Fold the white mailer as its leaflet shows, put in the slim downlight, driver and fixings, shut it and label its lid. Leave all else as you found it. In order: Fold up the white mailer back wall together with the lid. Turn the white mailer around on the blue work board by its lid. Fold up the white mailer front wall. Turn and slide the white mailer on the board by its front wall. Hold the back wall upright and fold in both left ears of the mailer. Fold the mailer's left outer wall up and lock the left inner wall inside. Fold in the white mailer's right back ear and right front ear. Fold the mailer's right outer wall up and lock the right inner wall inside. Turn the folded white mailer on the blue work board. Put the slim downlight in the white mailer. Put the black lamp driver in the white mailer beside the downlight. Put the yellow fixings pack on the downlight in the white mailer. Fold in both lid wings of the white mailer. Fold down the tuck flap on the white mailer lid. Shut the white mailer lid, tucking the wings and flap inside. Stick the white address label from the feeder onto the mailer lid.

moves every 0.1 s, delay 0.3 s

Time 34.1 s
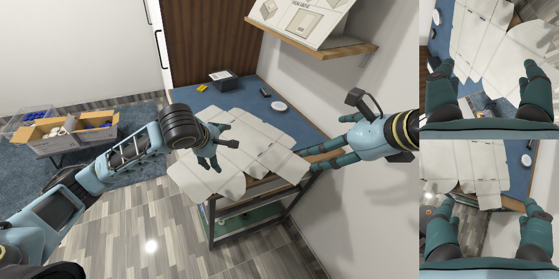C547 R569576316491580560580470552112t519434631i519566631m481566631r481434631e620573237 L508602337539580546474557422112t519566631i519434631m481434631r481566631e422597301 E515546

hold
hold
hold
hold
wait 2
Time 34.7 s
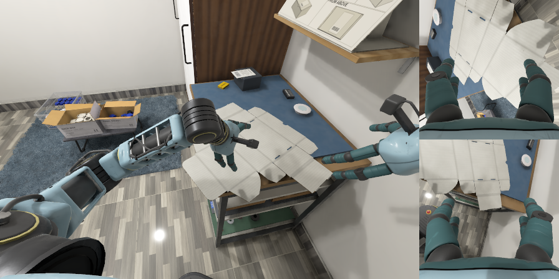C548 R576576310496580560584470545112t519434631i519566631m481566631r481434631e620573227 L516602336542580543468557424112t519566631i519434631m481434631r481566631e428597307 E520547

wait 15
R502518517503495507500t500502500i500498500m500498500r500502500 L505518480508495501500t500498500i500502500m500502500r500498500
R504537536506489514500t500512500i500488500m500488500r500512500 L511536460516490501500t500488500i500512500m500512500r500488500
R507552549509485520500t500512500 L516548444522487501500t500488500i500512500m500512500r500488500
R508555552511485521500t500511500i500489500m500489500r500511500 L518549440524487500500t500489500i500511500m500511500r500489500
R508555553511485521500t500511500i500489500m500489500r500510500 L518549440522489500500t500489500i500511500m500511500r500489500
R507555554511485521500t500511497i500489499m500489499r500511499 L516546444519491500500t500489497i500511499m500511499r500489499
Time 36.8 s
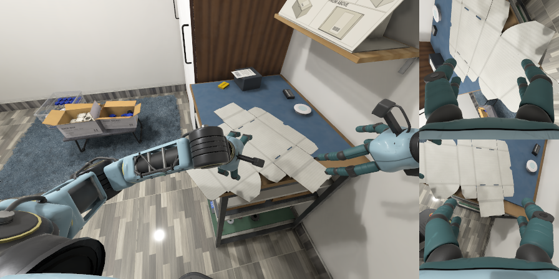C548 R577583317483577562583477551102t519441632i519559632m481559632r481441632e619576225 L519610329538575555473565429102t519559632i519440632m481440632r481560632e429600304 E520547

R507556554511485521500t500511491i500489494m500489494r500511494 L510531461512494500500t500489491i500511494m500511494r500489494
R507557554511486520500t500515484i500489488m500489488r500511488 L504514480t500485484i500512488m500512488r500488488
R506557555509489517500t500515484i500484483m500484483r500516483 Lt500485484i500516483m500516483r500484483
R504553552507492513500t500511488i500486485m500486485r500514485 Lt500489488i500513485m500513485r500487485
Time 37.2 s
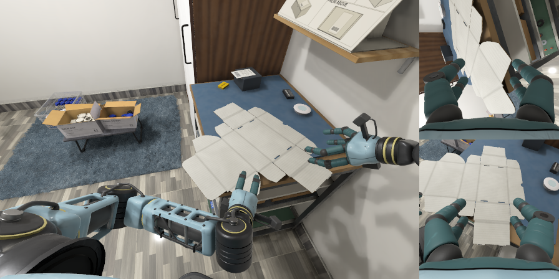C548 R578602337452561563575492565074t519456630i519546631m481546631r481453631e613589227 L525627309528558576481581445074t519544630i519454631m481454631r481546631e438611294 E520547

R500536535504495508500t500504495i500490489m500490489r500510489 Lt500496495i500509489m500509489r500491489
R498518516t500502497i500496495m500496495r500504495 Lt500498497i500504495m500503495r500497495
Rt500501499i500499499m500499499r500502499 L499499499t500499499i500502499m500502499r500498499
Rt500507497i500491497m500491497r500509497 Lt500493497i500509497m500509497r500491497
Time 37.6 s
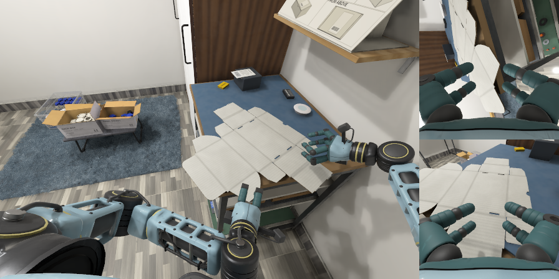C548 R580621355432542560566500575040t519473612i519529615m481529615r481471615e599597245 L525629306527556578482583447041t519527612i519471614m481471614r481529614e441613291 E520547

Rt500499500i500500499m500500499r500500499 Lt500500501i500501499m500501499r500499499
R499500500t500498500 L499501501t500502500
R498504500t500497501 L499508504t500503501e497498503
R498509499r500498500 L499516506e494498503
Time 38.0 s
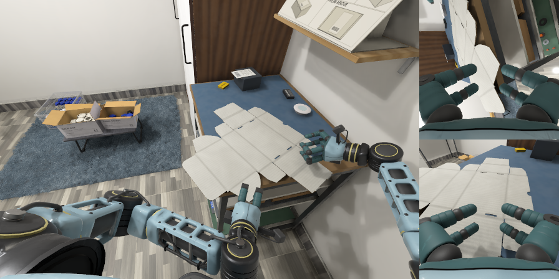C548 R580624358431541560565500576030t519477610i519523611m481523611r481477611e596596252 L525629306527556578482583447031t519523610i519477611m481477611r481523611e441613291 E520547

R498514498 L499522508500501500500
R499515498 L499523508
R499515498 L499516506
R499514499500499499500
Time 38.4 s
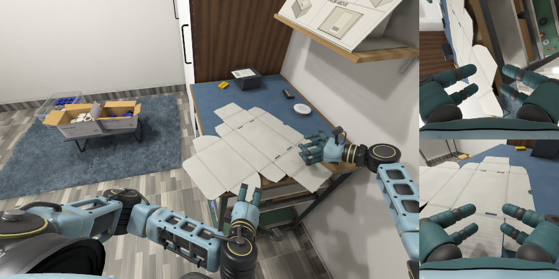C548 R580626358431541560565500576036t519474610i519526610m481526610r481474610e595596252 L526632308527556578482583447036t519526611i519474610m481474610r481526610e441613292 E520547

R498509499
hold
R499502499500500500500
hold
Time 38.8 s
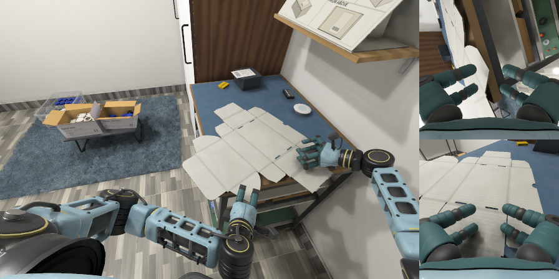C548 R580632357431541559565500576036t519474611i519526610m481526610r481474610e593597252 L525637310527556578481583447036t519526611i519474610m481474610r481526610e438613291 E520547

Rr500499501
hold
Rm500501501
L500500500
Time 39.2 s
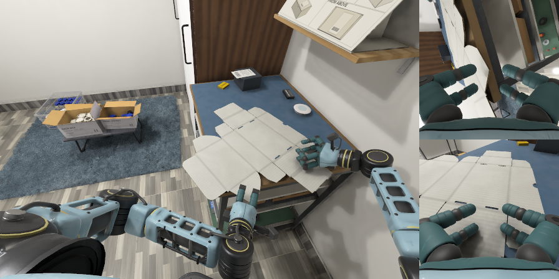C548 R580632358431541559565500576036t519474611i519526610m481526610r481474610e593597254 L526637310528556578481583447036t519526611i519474610m481474610r481526610e438613292 E520547

hold
L501500500
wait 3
Rr500498501
R499503499
R499505499m500502501
Rr500498502
R499506499
hold
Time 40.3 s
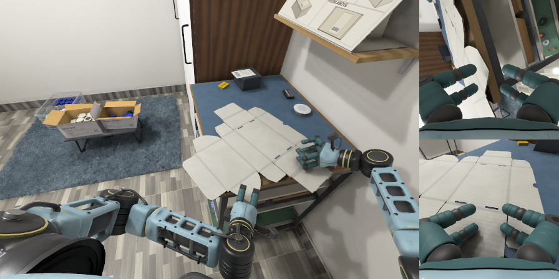C548 R580632358431541559565500576036t519474611i519526610m481526610r481474610e593597254 L526638310528556578481583447036t519526611i519474610m481474610r481526610e439613292 E520547

hold
R499507499m500502502
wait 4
Rr500497503 L503500507
L506500514
Rm500503502 L509500519
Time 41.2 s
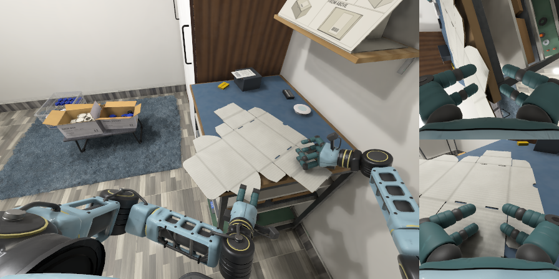C548 R580632358431541559565500576036t519474611i519526610m481526611r481474610e593597255 L526638311528556578481583447036t519526611i519474610m481474610r481526610e439613292 E520547

R499507499 L509500520
L509497519498500500500
L507493518496500501500e506494509
L505487514492500503500e507493510
